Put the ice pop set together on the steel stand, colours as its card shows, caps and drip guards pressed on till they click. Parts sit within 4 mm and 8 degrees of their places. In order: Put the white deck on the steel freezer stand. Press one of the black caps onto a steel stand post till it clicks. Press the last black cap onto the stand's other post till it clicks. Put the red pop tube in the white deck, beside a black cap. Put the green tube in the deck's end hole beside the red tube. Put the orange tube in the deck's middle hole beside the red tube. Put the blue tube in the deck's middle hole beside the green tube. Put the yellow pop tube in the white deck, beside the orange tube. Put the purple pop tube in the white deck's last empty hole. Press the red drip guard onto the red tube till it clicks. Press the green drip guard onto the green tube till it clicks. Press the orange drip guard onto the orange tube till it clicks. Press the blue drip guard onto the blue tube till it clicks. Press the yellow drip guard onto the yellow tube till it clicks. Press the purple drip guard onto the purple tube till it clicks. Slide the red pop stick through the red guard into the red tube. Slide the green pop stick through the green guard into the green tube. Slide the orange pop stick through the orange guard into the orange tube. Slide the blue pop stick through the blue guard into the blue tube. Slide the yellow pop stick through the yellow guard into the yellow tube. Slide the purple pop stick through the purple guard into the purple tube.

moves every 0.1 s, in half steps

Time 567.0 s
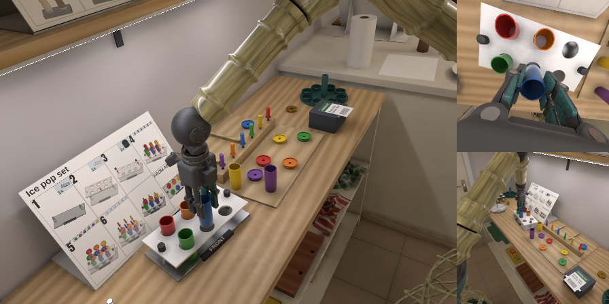C536 R469659410499600500565500576035e562536452

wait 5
R502502499
R502506499499498498500
R502510499
R500512500
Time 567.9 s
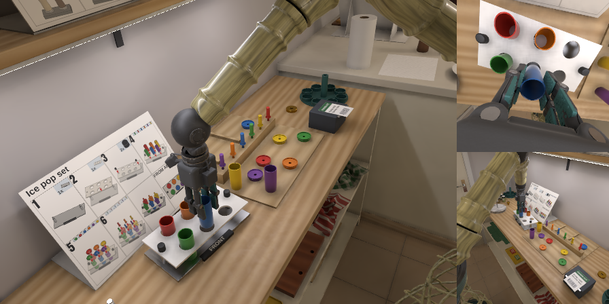C536 R470660409500600500564500577035e561536452

R500512500
R500512500
R500510500
R502510499
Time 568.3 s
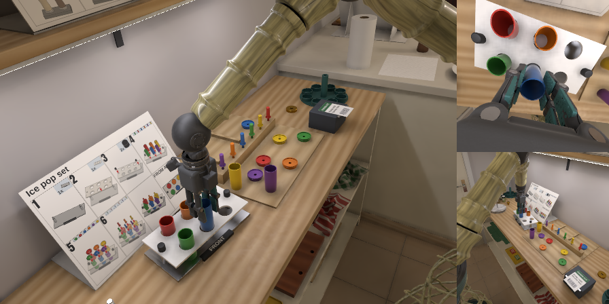C536 R470662410500600500564500577035e560538452

R502510499
R500510500
R500510500
R500512500
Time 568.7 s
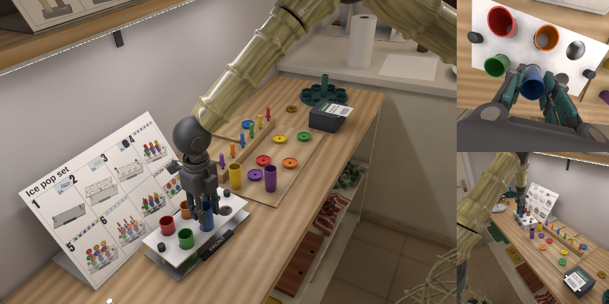C536 R470665409500600500564500577035e560539451

R500512500e496508505
R500510500e496508505
R500510500e497506502
R502510499
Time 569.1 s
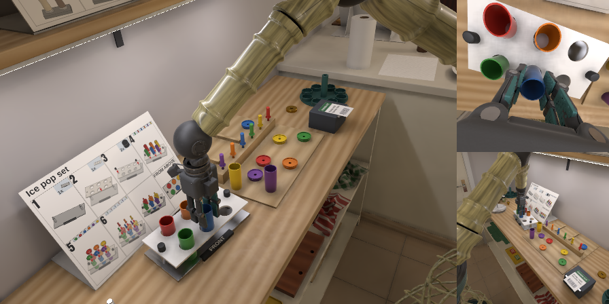C536 R470668410500600500564500577035e559541452

R502512499
R500512500
R500510500
R500510500
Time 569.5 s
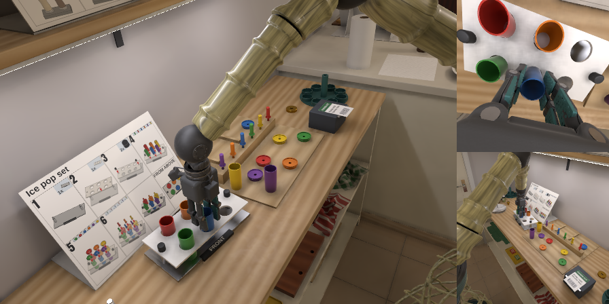C536 R470670409500600500564500577035e558542452

R500510500
R500510500
R500510500
R502512499
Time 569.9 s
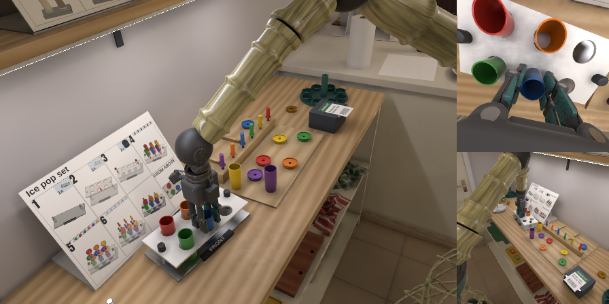C536 R470673410500600500564500577035e557543451

R502512499
R500510500
R500510500
R500500500
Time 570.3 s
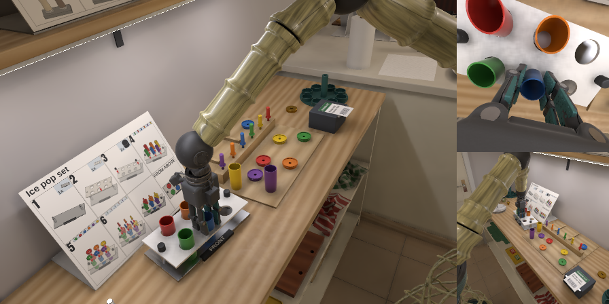C536 R470674410500600500564500577035e556544451

hold
hold
hold
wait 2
R500500500500500500517
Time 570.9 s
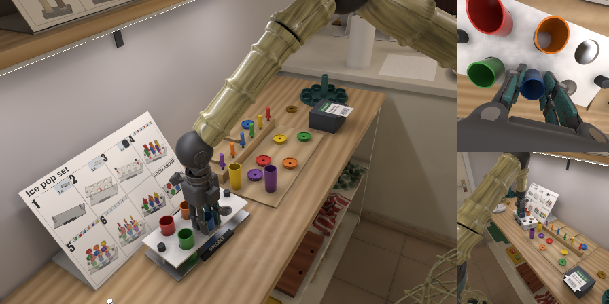C536 R470674410500600500564500577035e557544451

hold
hold
hold
hold
hold
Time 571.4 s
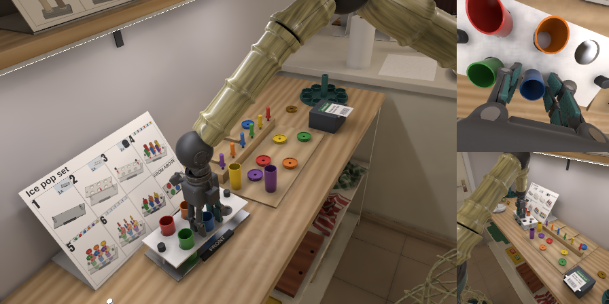C536 R470674410500600500564500577052e557544451

R502478499
R502456499
R502438503
R503428510
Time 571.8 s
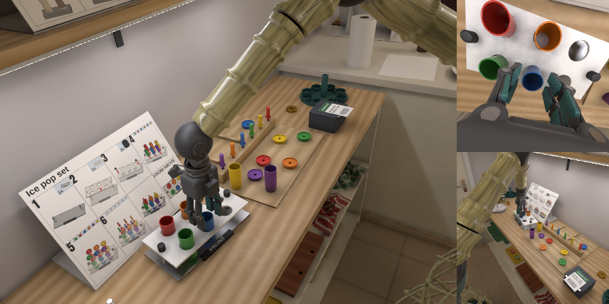C536 R470666410500600500564500577052e560539451

R511424531e534456531
R521426557e542454550
R532444583e545458562
R539468600500500500504e544466569
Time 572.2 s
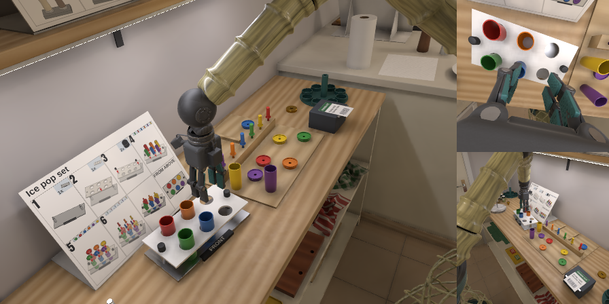C536 R474651421500600500564500577052e568529461

R539486607e542474573
R538498607e538482570
R538504603501502497500e534488568
R537508596
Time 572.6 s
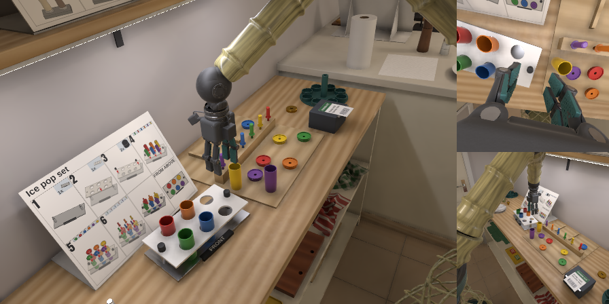C536 R482650445500600500565500576056e577525477

R530512580
R522516563
R516518544
R511520528
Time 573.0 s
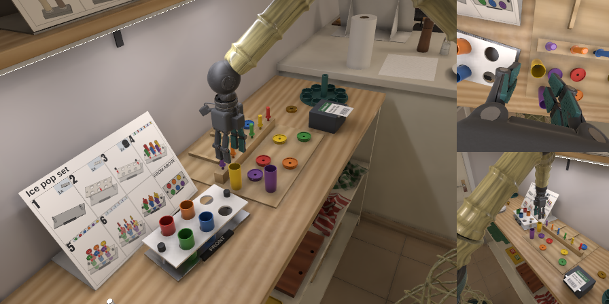C536 R488653459500600500565500576056e582524485

R507518517
R503514510
R503512505
R501510502e498506508
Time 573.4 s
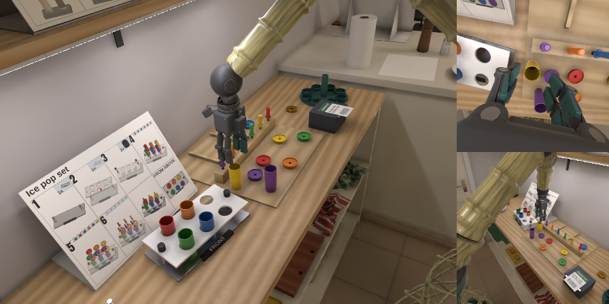C536 R489657462500600500565500576056e581525486

Re500506507
hold
hold
hold
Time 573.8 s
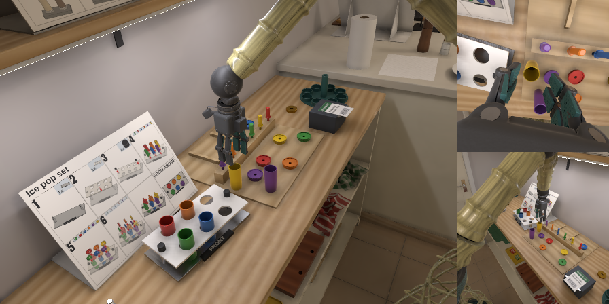C536 R489657462500600500565500576056e581526487

hold
R501516497
R500534496
R500548496
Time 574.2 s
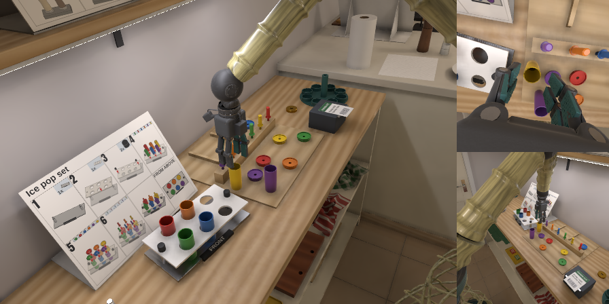C536 R489661462500600500565500576056e579528487

R501554497
R502550499
R500540500
R500528500
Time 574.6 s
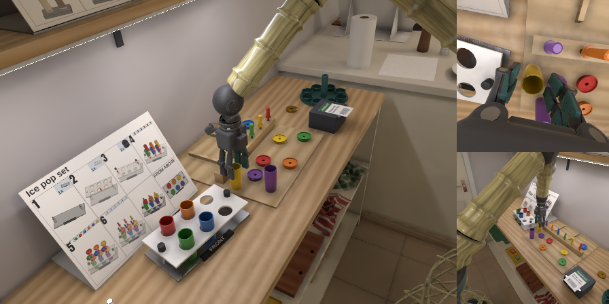C536 R489672461501600500565500576056e574533486

R500518500
hold
hold
R500500500500500500460
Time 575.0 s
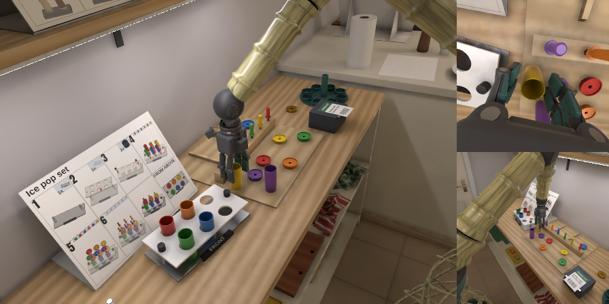C536 R489674461500600500565500576056e573534485

R502500499500500500460
R502500499500500500460
R499500498500500500460
R499500498500500500490e500504507
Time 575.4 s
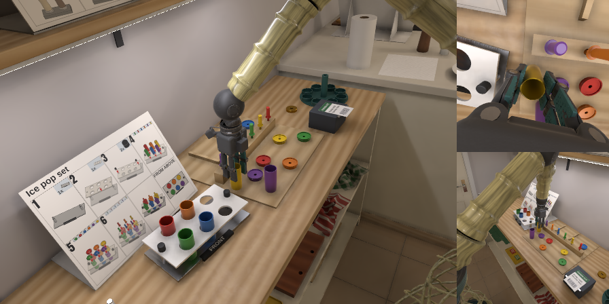C536 R489674461500600500565500576035e573534485

R500500500500500500490
R500500500500500500490
hold
hold
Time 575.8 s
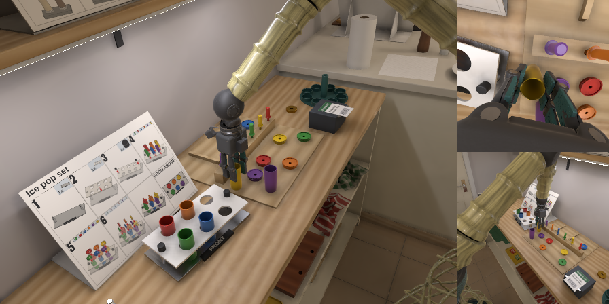C536 R489674461500600500565500576035e573534486

hold
hold
R500480500
R499458498
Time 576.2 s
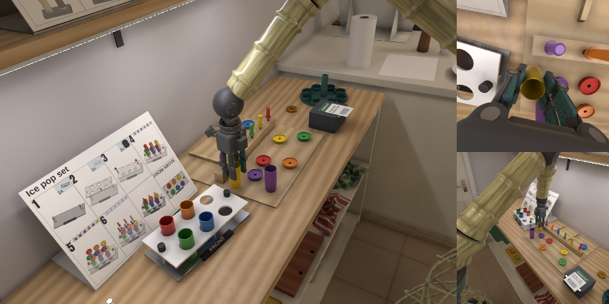C536 R488671461500600500565500576035e574533486

R496438493
R488428484
R472430463e509480483
R455438445e492492470
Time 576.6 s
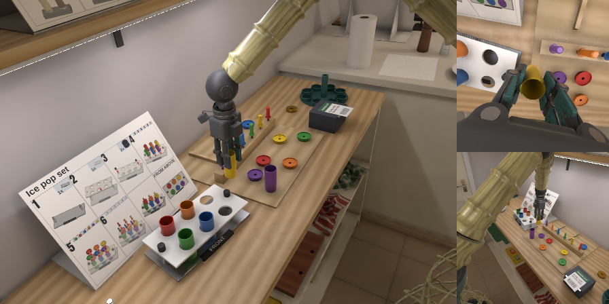C536 R484656456500600500565500576035e578527484

R442462432e471508454
R438486425e460522447
R445504432e460528451
R456510447e466526462
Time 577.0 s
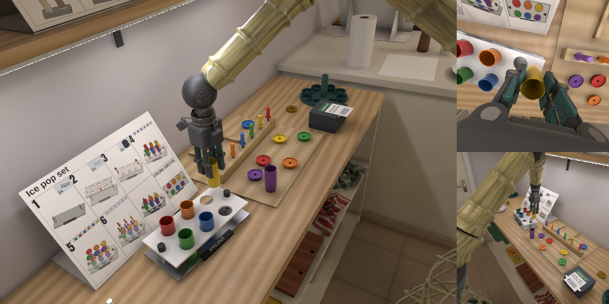C536 R472654441501600500565499576035e570532473

R469512462499500503500
R481516474
R488518484
R491514492
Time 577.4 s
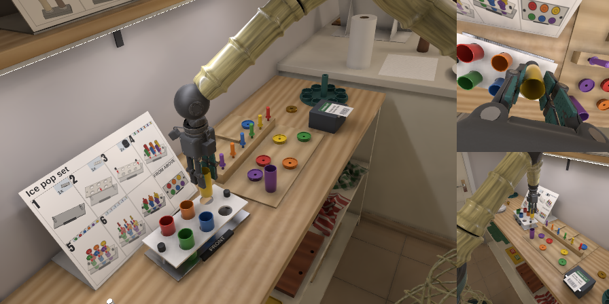C536 R468657436500600500565500576035e565536468

R496512498
R500510500
hold
hold
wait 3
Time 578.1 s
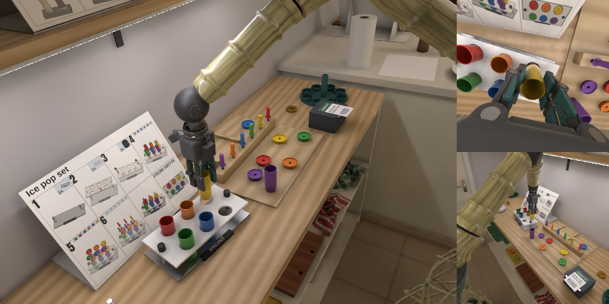C536 R468659436500600500565500576035e564537468

hold
R502502499
R502506499
R501510497
R499510498
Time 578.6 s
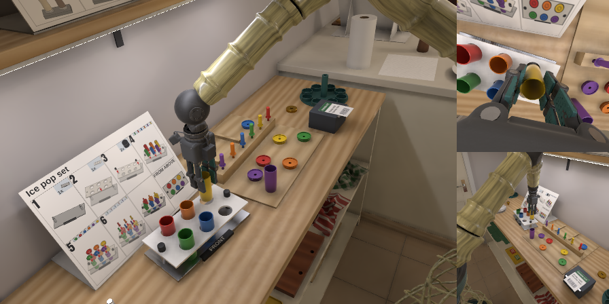C536 R468661435500600500565500576035e564537467

R500510500
R500510500
R500510500
R500510500
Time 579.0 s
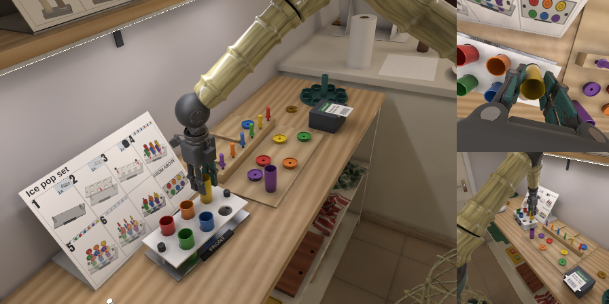C536 R468663436500600500565500576035e563538467

R502512499
R501512497
R499510498
R500510500
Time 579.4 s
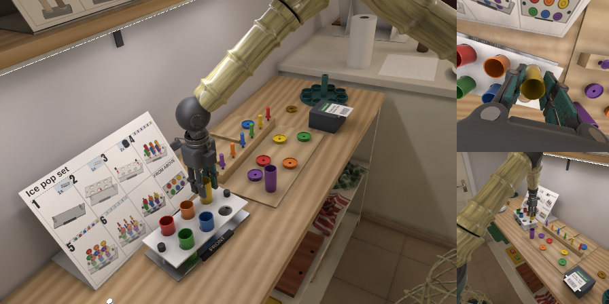C536 R468666435500600500565500576035e562540467

R500512500
R502512499
R502510499
R500510500e497508506
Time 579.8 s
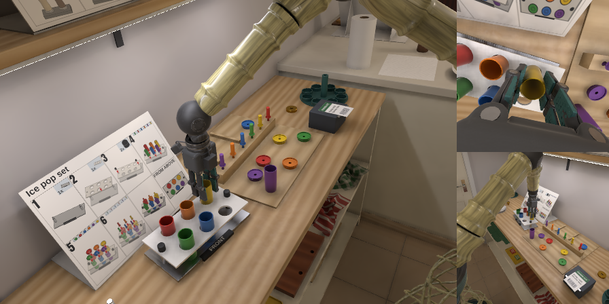C536 R468668435500600500565500576035e561541467

R500510500
R500510500
R500510500
R500510500
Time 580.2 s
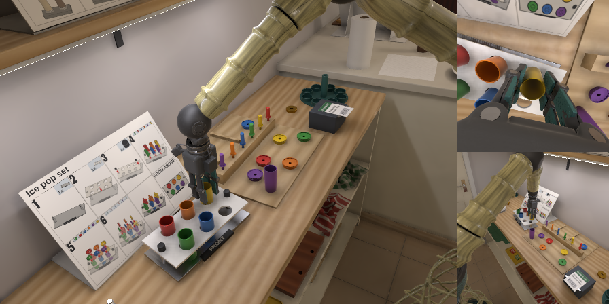C536 R468671436500600500565500576035e561542467

R500510500
R500512500
R500512500
R502510499
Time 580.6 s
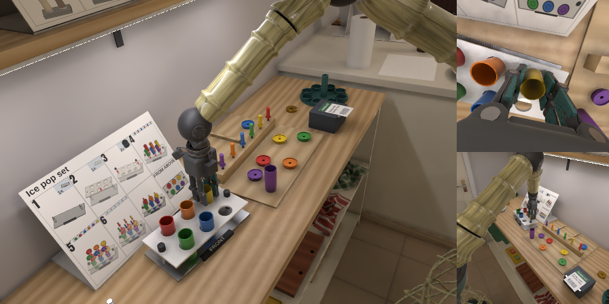C536 R468673436500600500565500576035e560544467

R502510499
R500510500
R500508500
R500500500
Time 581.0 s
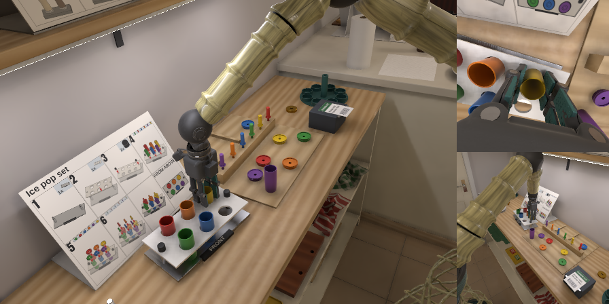C536 R468674435500600500565500576035e559545467

hold
hold
hold
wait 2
R500500500500498500517
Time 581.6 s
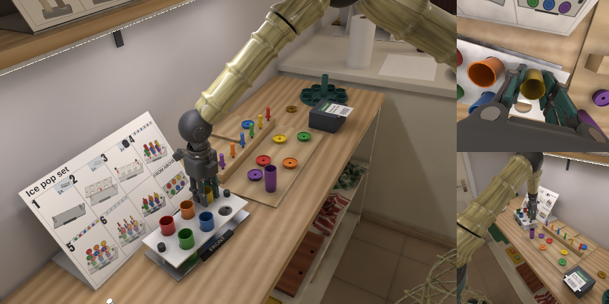C536 R468674435500600500565500576035e559544467

hold
hold
hold
hold
hold
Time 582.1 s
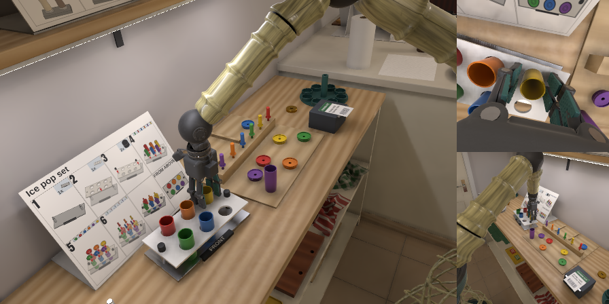C536 R468674436500600500564500577052e559544467

R500478500
R500454500
R502432499
R509422499
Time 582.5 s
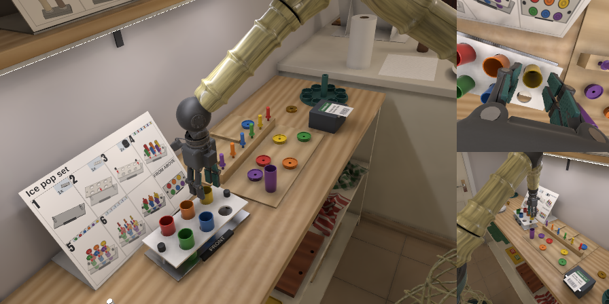C536 R468663436500600500564500577052e562539467

R538428515e545446522
R571446531e561436539
R599470544e570434545
R611488549500500500504e573440546
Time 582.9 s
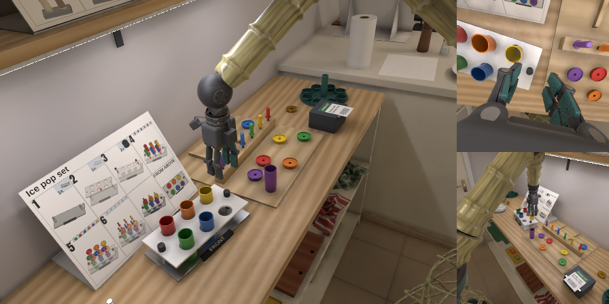C536 R485653443499600500564501577052e575526474

R610500547
R607504545
R595504540
R579506533e545476530
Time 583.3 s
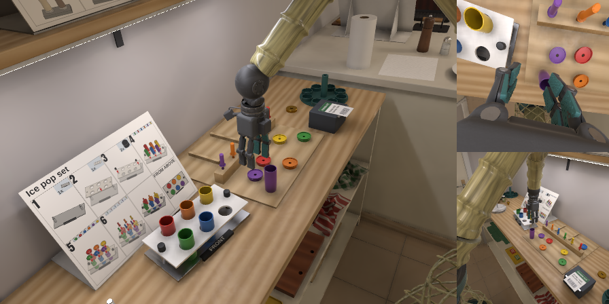C536 R506654452499600500564501577056e590515481

R558508524
R540510518
R528510512
R518508508
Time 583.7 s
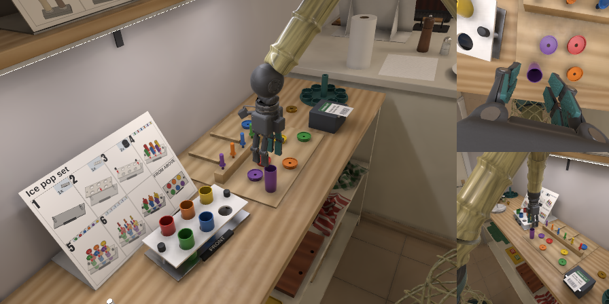C536 R515656456499600500564500577056e595513485

R511508503
R505508501
hold
hold
hold
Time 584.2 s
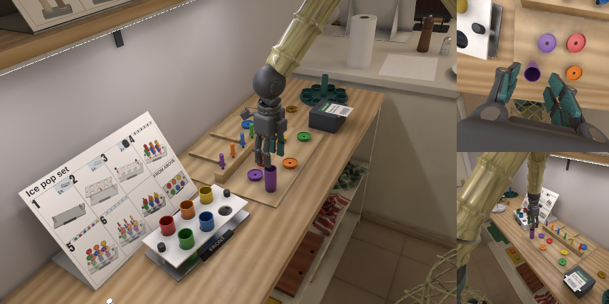C536 R516657457500600500564500577056e595513485

R500516500
R502534499
R502550499
R500554500
